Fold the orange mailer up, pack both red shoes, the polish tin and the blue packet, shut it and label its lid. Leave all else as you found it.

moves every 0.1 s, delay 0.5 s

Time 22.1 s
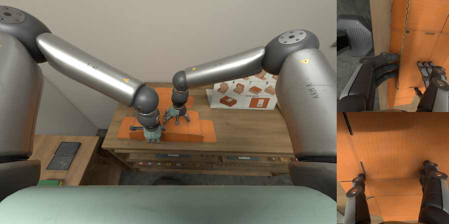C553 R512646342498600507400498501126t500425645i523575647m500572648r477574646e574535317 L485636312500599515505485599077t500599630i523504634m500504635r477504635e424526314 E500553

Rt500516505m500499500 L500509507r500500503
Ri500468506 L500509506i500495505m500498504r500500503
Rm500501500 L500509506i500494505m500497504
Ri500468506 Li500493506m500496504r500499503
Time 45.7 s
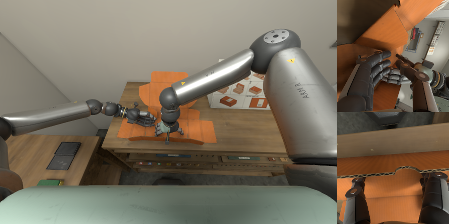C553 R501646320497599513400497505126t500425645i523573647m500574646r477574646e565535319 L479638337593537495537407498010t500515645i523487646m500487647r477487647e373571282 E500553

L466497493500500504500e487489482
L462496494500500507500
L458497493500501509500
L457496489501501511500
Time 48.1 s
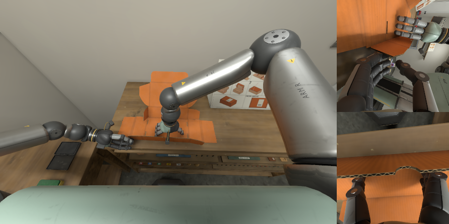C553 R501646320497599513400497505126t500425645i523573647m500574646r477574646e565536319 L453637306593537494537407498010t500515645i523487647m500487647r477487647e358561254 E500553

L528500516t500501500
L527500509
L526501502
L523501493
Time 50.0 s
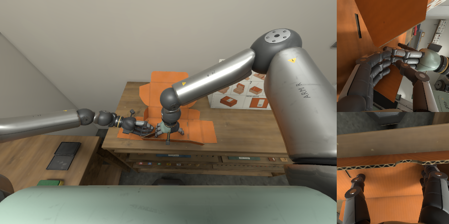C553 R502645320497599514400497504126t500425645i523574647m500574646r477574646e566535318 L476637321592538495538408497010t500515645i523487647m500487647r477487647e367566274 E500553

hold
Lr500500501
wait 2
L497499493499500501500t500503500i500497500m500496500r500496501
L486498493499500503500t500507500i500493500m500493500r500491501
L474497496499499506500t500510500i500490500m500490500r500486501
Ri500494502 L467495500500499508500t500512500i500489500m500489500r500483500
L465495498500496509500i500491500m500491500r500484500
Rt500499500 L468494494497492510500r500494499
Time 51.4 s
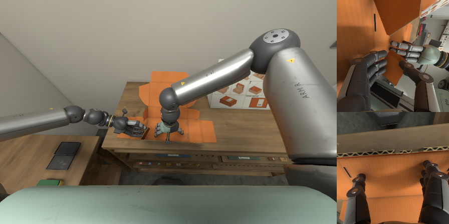C553 R501646320498599513400497504126t500425645i523574646m500574646r477574646e565535318 L462635320587549498549413499033t500526645i523475647m500475647r477471647e361560264 E500553

Rt500501501 L502481510468465513500e505487516
L502482509470463513500e507485520
L502482510472462513500
Ri500494503 L504483510474460513500
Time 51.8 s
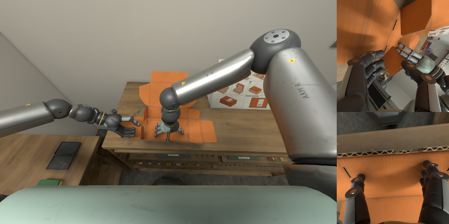C553 R501646320497599513400497504126t500424644i523574646m500574646r477574646e565536319 L457631321578563503557427537038t500529645i523473647m500473647r477471646e359557260 E500553

L505485512477458512500
L507486513479457512500
L509490514481455511500e526480538
L511495515484455511500e531483540
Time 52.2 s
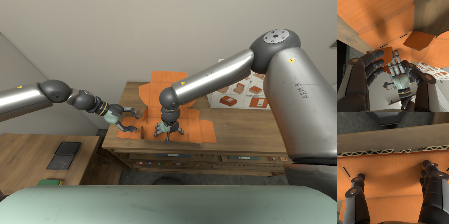C553 R501646320498599513400497504126t500424645i523574646m500574646r477574646e565536319 L457623325558581507527473592039t500529645i523472647m500473647r477472647e363551268 E500553

L513500514487454510500e536486540
L515505513490454510500e541478538
L514508512493453510500e546467534
L514509511495453509500e549467530
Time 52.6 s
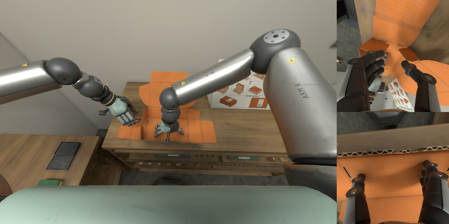C553 R501646320497599513400497504126t500424645i523574647m500574646r477574646e565535319 L459617330538592510466504594039t500529645i523472647m500473647r477472647e371544283 E500553

L513510510498461507500e545476524
L512512510499470506500e540485520
L507521506500483503500e525500514
L502530502e511515510
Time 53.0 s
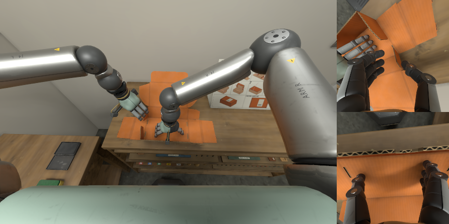C553 R501646320497599513400497504126t500424645i523574647m500574646r477574646e565535318 L464619336515598513413507549039t500529645i523472647m500473647r477472647e388534299 E500553

L499531499e503519507
Ri500493503 L499526499e502522506
L500519499500500500500
L500512500
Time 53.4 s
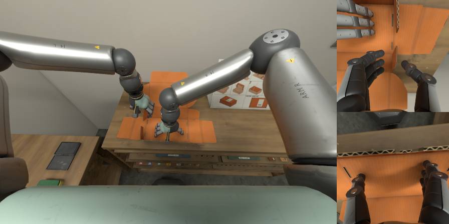C553 R501646320498599513400497504126t500425645i523574646m500574646r477574646e564535318 L468626340500599514400500506039t500529645i523472647m500473647r477472647e404527308 E500553

L500505500
hold
L500500500
L500500500
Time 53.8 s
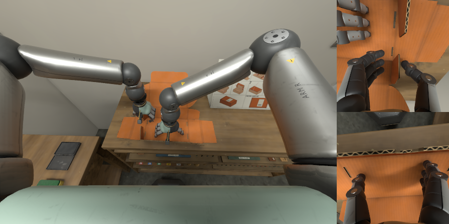C553 R501646320498599513400497504126t500425645i523574647m500574646r477574646e564535318 L468637340500599514400500505039t500529645i523472647m500473647r477472647e405535310 E500553

Lt500490500i500490500m500509500r500490500
Lt500487500i500485501m500507501r500485501
Lt500487500i500485501m500507501r500485501
Rt500500499 Lt500486499i500485500m500508500r500485500
Lt500489499i500485499m500509499r500485499
Li500485499m500510499r500485499
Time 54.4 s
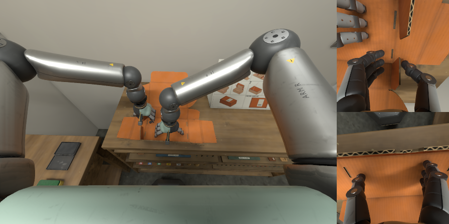C553 R501646320498599513400497504126t500425645i523574647m500574646r477574646e564535318 L468638340500599514400500505038t500529645i523472647m500473647r477472647e405536310 E500553

Li500489499m500510498r500489499
Li500492500r500492500
Rt500500501i500492502 Li500494500r500493500
Lt500497499i500494500m500506498r500494500
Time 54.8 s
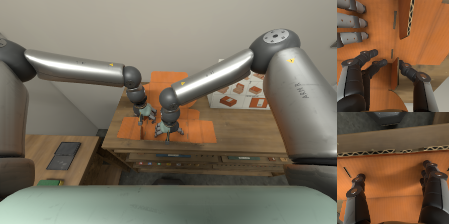C553 R501646320498599513400497504126t500424645i523574647m500574646r477574646e564535318 L468638340500599514400500505014t500514645i523455648m500482647r477455648e405536310 E500553

Rt500501501 Lt500496499i500494500m500508498r500495500
Rt500501501i500493503 Lt500494498m500510497
Lt500493497m500511496
Lm500512495
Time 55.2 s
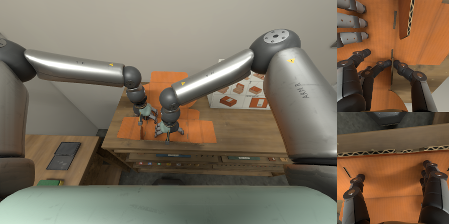C553 R501646320497599513400497504126t500424644i523574647m500574646r477574646e565535318 L468638340500599514400500505001t500509645i523441647m500491646r477441647e405536310 E500553

Rt500501501 L500502498499500500500t500492496m500512494
L501503496498500500500
L501505495497500500500
Rt500501500 L501506495497500500500
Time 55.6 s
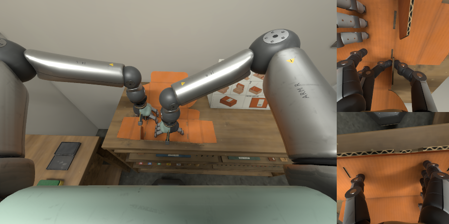C553 R501646320498599513400497504126t500424645i523574646m500574646r477574646e564535318 L468638340501599514400500505000t500509645i523434647m500493646r477435647e405536310 E500553

Ri500492504 L501507495497500500500
L502508495496500501500
L502507495496500501500
L501507497497500500500
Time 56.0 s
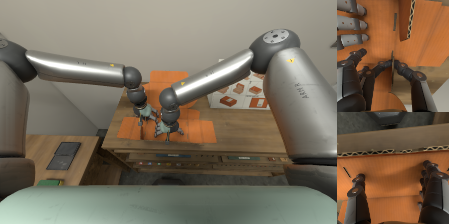C553 R501646320498599513400497504126t500424645i523574646m500574646r477574646e564535318 L469640339501599511400500505000t500509644i523434647m500493646r477435647e405537311 E500553

L500509498
Rt500502500 L500512499t500499500m500501499
Rr500501500 L500511500t500498500
Ri500491503r500501500 L500509500t500497499i500502500m500503498
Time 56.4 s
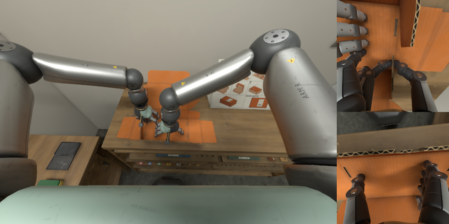C553 R501646320497599513400497504126t500424645i523574647m500574646r477574646e564535318 L469643337500600507400499505000t500509644i523434647m500493646r477435647e407539312 E500553

Rt500502501 L500510500i500503500m500505497
Lt500496500i500505501m500507497
Rr500501500 Li500506502m500509497
Ri500491503
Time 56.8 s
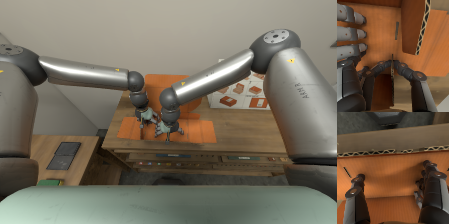C553 R501646320497599513400497504126t500424644i523575647m500574646r477573647e564536319 L469645337501600505400500505000t500509644i523433646m500492646r477435647e407541312 E500553

R502510499t500505502i500493502m500497501r500499500
R502501499t500507501i500493501m500494501r500495500
R503491499t500510501i500490501m500490501r500491500
R506481500t500512500i500487500m500489500r500489500
R510475500501499499500t500510500i500489500m500490500r500489500
R512475500501491500500t500508499i500490499m500490499r500490499 Lt500501500i500502501m500504499
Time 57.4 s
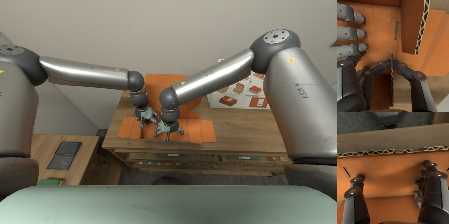C553 R501646321498599513400497504126t500424644i523575646m500574646r477574647e564536319 L469645337500600505400500505000t500508644i523433646m500492646r477435647e407541313 E500553

R513476501501481501500t500506500i500490500m500490500r500490500e523479491 Li500503501m500506499
R513477502501474501500t500505500i500489500m500489500r500489500 Li500505501m500507498
R512477502502469502500t500506500i500489500m500489500r500489500 Lt500499501i500505501m500509498
R513477503504467502500t500508500i500489500m500489500r500488500 Lt500498501i500505501m500509497
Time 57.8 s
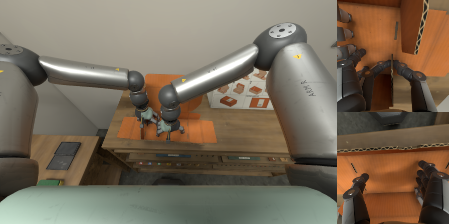C553 R504639320500599514400499504107t500436645i523561647m500561647r477562647e567531317 L469645337500600505400500505000t500508644i523433646m500492646r477435647e407541312 E500553

R514479503505468502500t500509500i500489500m500489500r500489500 Lt500496501m500510496
R516481503505467501500t500509500i500488500m500489500r500488500e537488482
R518483503506467501500t500509500i500488500m500488500r500488500 L499510500
R520486503507467501500t500510500i500488500m500488500r500488500
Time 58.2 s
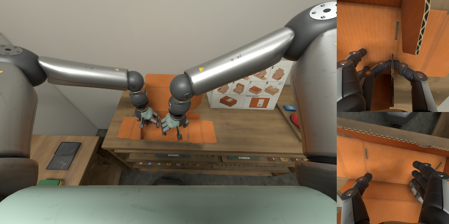C553 R509628320492599515406498467088t500443646i523549647m500549647r477549647e579522313 L470645337501600505400501505000t500509644i523434646m500493646r477435647e407541312 E500553

R522490503508468501500t500510500i500488500m500488500r500488500
R523493503510468500500t500510500i500488500m500488500r500488500
R523495503511468500500t500510500i500488500m500488500r500488500e539508475
R523498503511469500500t500511500i500488500m500488500r500488500e537510473
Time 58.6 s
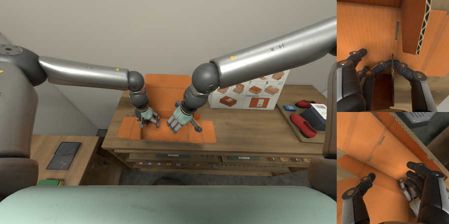C553 R515620322482597518432501426066t500452646i523536647m500536647r477536647e594518305 L469645337500600505400500505000t500509645i523435646m500493646r477435647e407541312 E500553

R523499503512469500500t500512500i500494500m500494500r500494500e537514471
R523500503513469499500t500512500i500494500m500495500r500494500e535518470 Lt500499499i500499500m500502499
R523502503514470499500t500513500e532519469 Lm500502498
R521504503515471499500t500513500e531526469 Lt500498498m500504497
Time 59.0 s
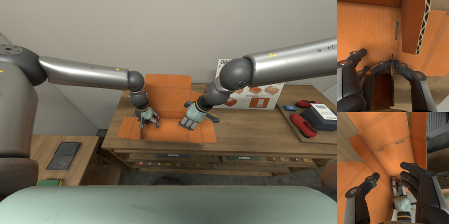C553 R525616323472594521474513404042t500462646i523522647m500522647r477522647e612520295 L469645337500600505400500505000t500509645i523435646m500493646r477435647e407541312 E500553

R521505504517470498500t500506498i500496499m500496499r500497499e530531468 Lt500497499i500499501m500506497
R522508504518471497500t500514494i500493497m500492497r500493497 Lm500508497
R520510505518472497500t500503500i500501500m500500499r500501500 Lt500497501i500501502m500510497
R518513505518472497500t500505499i500499500m500499500r500499500e515527473
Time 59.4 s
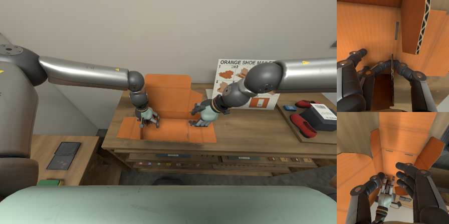C553 R535616325462589524518532407021t500475646i523514647m500514647r477514647e627527282 L469645337500600505400500505000t500509644i523434646m500492646r477435647e407541312 E500553

R518514506519472497500t500508497i500497499m500498499r500497499
R518515506520474497500t500499501i500502501m500502501r500502501 Lt500500501i500500499m500503500
R518516508521477497500i500503501m500503501r500503501 Li500499498m500504499
R514522520518488501500 Li500496497m500506498
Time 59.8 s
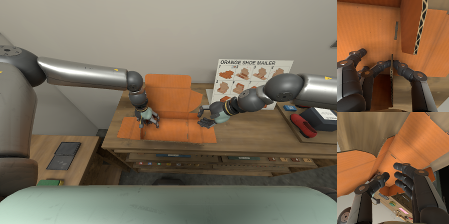C553 R544619327454584529555552435004t500487643i523509645m500509645r477509645e638539268 L469645337502600504400501505000t500508643i523434647m500492645r477435647e406541312 E500553

R511525530514500505500 Lt500499500i500497497m500508497
R506518522508503505500 Li500499499m500509497
R501505508503502502500 Lt500498500i500502501m500511496
hold
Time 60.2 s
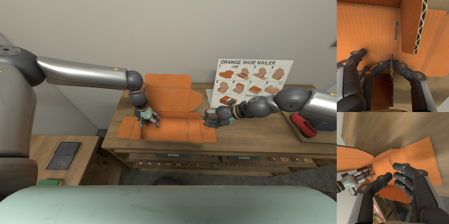C553 R552625330446577533575562478005t500488643i523511646m500511646r477511646e644549256 L469645337501600505400501505000t500508644i523434647m500492646r477435647e406541312 E500553

hold
R499500500 Li500502502m500501500
Li500504503m500502499
R499501501 Lt500496501i500505504m500503499
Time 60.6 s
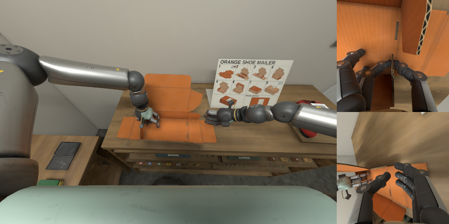C553 R556632339442569543571569486009t500486645i523512647m500513647r477513647e643552256 L469645337500600505400499505000t500509644i523432645m500493646r477435647e407541312 E500553

R498501501 Lt500495500i500507503m500504498
Li500509503m500506498
Lt500495500i500509502m500509497
hold
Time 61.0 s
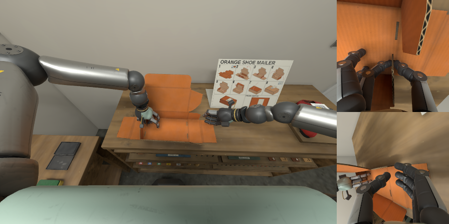C553 R556632339442569543571569486009t500486645i523512647m500513647r477513647e644552256 L469645337500600505400500505000t500509644i523433646m500492646r477435647e407541312 E500553

hold
R499506519503499502500
R499511537505499503500
R493511540504499504500
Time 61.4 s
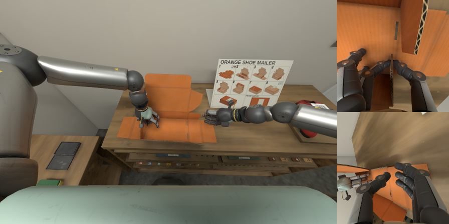C553 R556633339442569543571569486009t500486645i523512647m500513647r477513647e644552256 L469645337501600505400500505000t500508645i523432647m500491646r477435647e406541312 E500553

R484506532503498505500
R475504519506491511500
R471504505507485518500
R478504490504486519500
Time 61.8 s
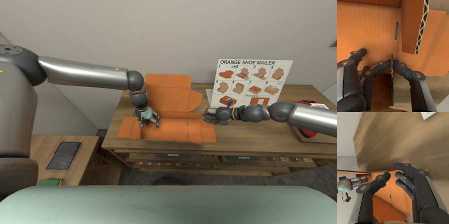C553 R555635347440566545570571489009t500486645i523513647m500513647r477513647e642553263 L469645337500600505400500505000t500508645i523433647m500492647r477435647e406541313 E500553

R486502479499489517500
R487500471493490512500
R484499468489490507500
R480500470487487505500
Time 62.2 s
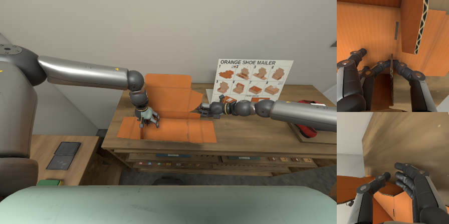C553 R546637356425552541558581503009t500486645i523513647m500513647r477513647e637557274 L469645337500600505400500505000t500508645i523434648m500491647r477435647e407541312 E500553

R477500474487484504500
R474500479492489502500
R471500483
R472500488
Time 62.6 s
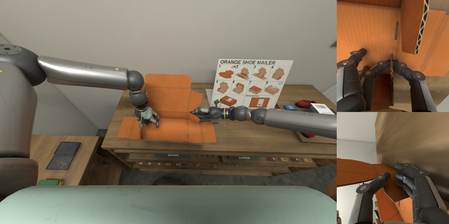C553 R539637344411539524541591503009t500486645i523513647m500513647r477514647e636561274 L469645337500600505400500505000t500508645i523434648m500491647r477435647e406541312 E500553

R474500497
R475501508
R478501516
R487501512
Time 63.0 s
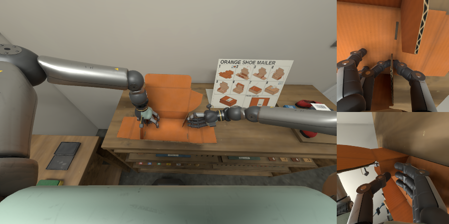C553 R529638334408538506538593498009t500486645i523513647m500513647r477514647e633561279 L469645337500600505400500505000t500508645i523434648m500491647r477435647e406541312 E500553

R496500504500500500500
hold
hold
hold
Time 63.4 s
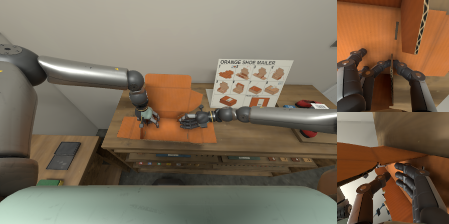C553 R519638336408538506538593498009t500486645i523513647m500513647r477514647e628564286 L469645337500600505400500505000t500508645i523434648m500491647r477435647e407541312 E500553

R499500501i500500499
hold
hold
hold
hold
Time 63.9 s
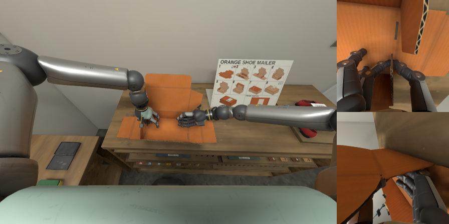C553 R518638337408538506538593498009t500486645i523513647m500513647r477514647e628564286 L469645337500600505400500505000t500508645i523434648m500491647r477435647e407541312 E500553

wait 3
R511499494e506495493
R523498488i500499501e513491484
R530497487500500498500
R532497489499500496500
R537497490499500494500e517493472
R541497487499499492500
R542497483499499489500
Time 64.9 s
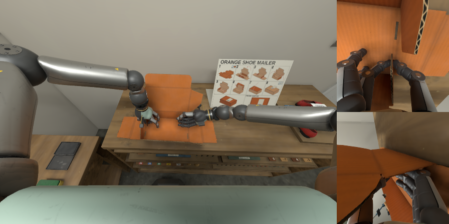C553 R521638336408538506538593498009t500486645i523513646m500513647r477513647e631562283 L469645337501600505400500505000t500507645i523434648m500491647r477435647e407541312 E500553

R538497478500499488500
R530498466500500493500i500501500
R520499454499500501500
R509500447500499506500
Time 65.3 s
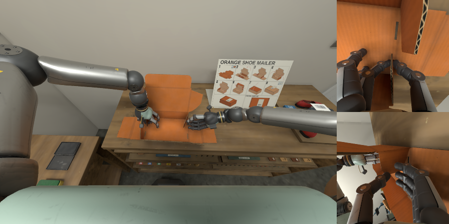C553 R537637331411544506544590497009t500486645i523513647m500513647r477513647e638558270 L469645337500600505400500505000t500507645i523434648m500491647r477435647e407541312 E500553

R500501446500499508500
R492503449500499507500
R486503457500500506500
R480503471500500505500
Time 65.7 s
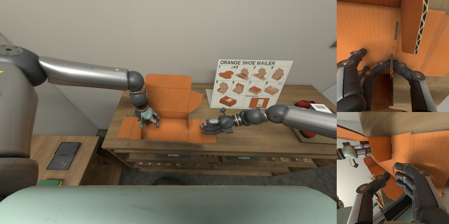C553 R552636318416554506554584497009t500486645i523513647m500513647r477513647e645556252 L469645337500600505400500505000t500507645i523434648m500491647r477435647e407541312 E500553

R475502486500500505500
R477502502500499504500
R483502513500500504500
R490501522e496507522
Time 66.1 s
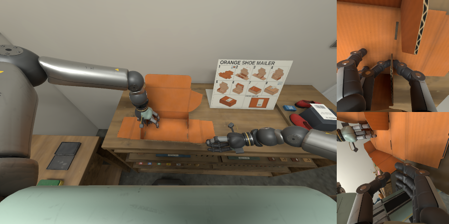C553 R551637296411545506545589498009t500486645i523513647m500513647r477513647e646557236 L469645337500600505400500505000t500507645i523434648m500491647r477435647e406541313 E500553

R495500527500500501500
R497499529
R496499531i500500499
R492500532
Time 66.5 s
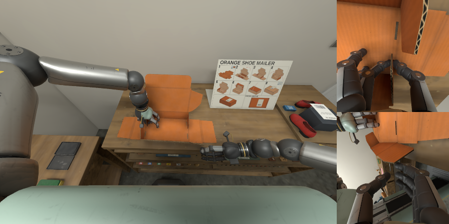C553 R542638292408539505539592498009t500486645i523513647m500513647r477513647e646559244 L469645337500600505400500505000t500507645i523434648m500491647r477435647e407541313 E500553

R488500533i500499499
R483500530
R479500525
R476500522
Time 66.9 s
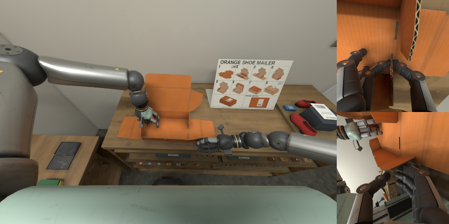C553 R540638304407537505537593498009t500486645i523514647m500513647r477513647e644561253 L469645337500600505400500505000t500507645i523434648m500491647r477435647e406541312 E500553

R475500518
R474500512t500498501
R475500506t500499501i500500501
R477500497
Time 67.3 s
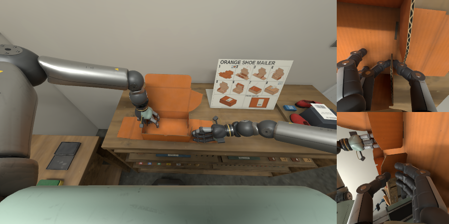C553 R534638317407537505537593498009t500486644i523513646m500513647r477513647e640564265 L469645337500600505400500505000t500507645i523434648m500491647r477435647e406541312 E500553

R479500489
R487500490
hold
hold
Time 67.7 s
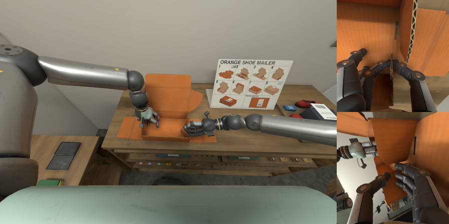C553 R524638324407537505537593498010t500485645i523513646m500513647r477513647e635566274 L469645337501600505400500505000t500507645i523434648m500491647r477435647e406541312 E500553

hold
hold
hold
hold
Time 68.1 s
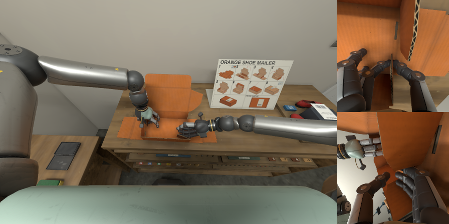C553 R517638321407537506537593498010t500485645i523513647m500513647r477513647e634568276 L469645337501600505400500505000t500507645i523434648m500491647r477435647e407541312 E500553

Rt500500499r500500499
R499500500
hold
hold
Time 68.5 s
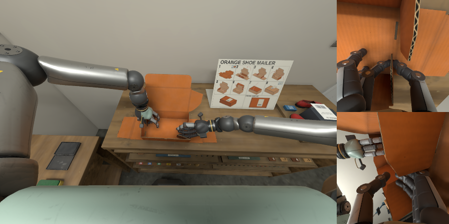C553 R517638321407537506537593498010t500485645i523513647m500513647r477513647e634568275 L469645337501600505400500505000t500507645i523434648m500491647r477435647e407541312 E500553

hold
Rr500500501
hold
hold
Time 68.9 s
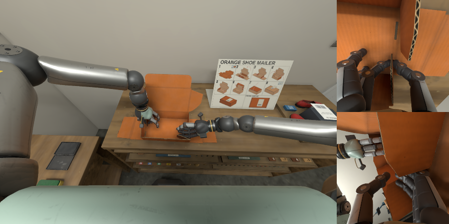C553 R517638321407537506537593498010t500485645i523513647m500513647r477513646e634568275 L469645337501600505400500505000t500507645i523434648m500491647r477435647e406541312 E500553

R509499498500500498500
R520497497500500495500
R528496497500500493500
R531495497499500492500 Lt500501498i500499498m500505497
R532494493499503491500 Lt500502497i500497497m500507496
R530494486499507491500 Lt500502497i500495497m500508496
R524495471500509494500 Li500496498m500511496
R514495456500509498500 Li500497499
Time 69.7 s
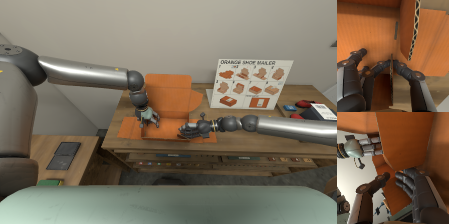C553 R523637320409541506541591498010t500485645i523513647m500513647r477513647e638564270 L469645337501600505400500505000t500507645i523434648m500491647r477435647e406541312 E500553

R498496450500509500500 Lt500498502i500501501m500509498
R484496453500508501500 Lt500496503i500504502m500500502r500499500
R474498464500505502500 Lt500492502m500499502r500498499
R469499479501502503500 Lt500492502i500506503m500499502
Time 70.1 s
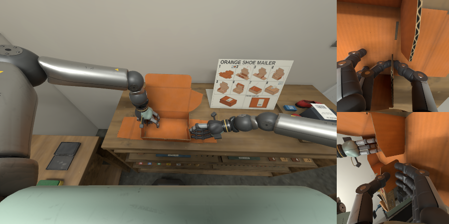C553 R537635315416553512552585493010t500485645i523513647m500513647r477513647e644559253 L469645337501600505400501505000t500509642i523433645m500493645r477435647e406541312 E500553

R469501494501500504500 Lt500492502i500507504r500500499
R474502507501499504500 Li500507503m500504500
R482502516500500503500 Lt500496500i500507502m500508498
R490501521
